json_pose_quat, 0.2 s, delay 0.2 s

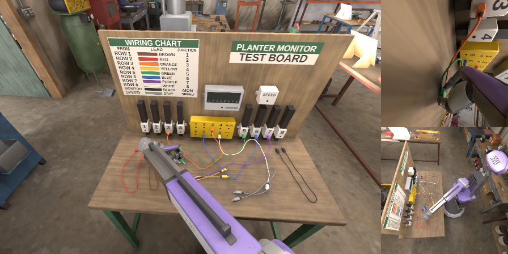R 643 95 875, -56 -52 -64, 69 -72 -2, 0, tips 15 37 123, 15 65 123, 6 36 87, -9 31 78, -18 32 71. Base. Camera 38 156 1692, 72 -14 -67, -19 -98 0
{"arm": {"position": [0.643, 0.095, 0.875], "rotation": [0.149, 0.839, 0.343, -0.395], "gripper": 0.000, "thumb": [0.015, 0.037, 0.123], "index": [0.015, 0.065, 0.123], "middle": [0.006, 0.036, 0.087], "ring": [-0.009, 0.031, 0.078], "little": [-0.018, 0.032, 0.071]}, "base": [0.000, 0.000, 0.000]}

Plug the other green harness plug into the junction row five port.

{"arm": {"position": [0.644, 0.095, 0.878], "rotation": [0.150, 0.839, 0.343, -0.395], "thumb": [0.020, 0.072, 0.102], "index": [0.022, 0.031, 0.109], "middle": [0.006, 0.034, 0.082], "ring": [-0.009, 0.030, 0.075], "little": [-0.017, 0.031, 0.067]}}
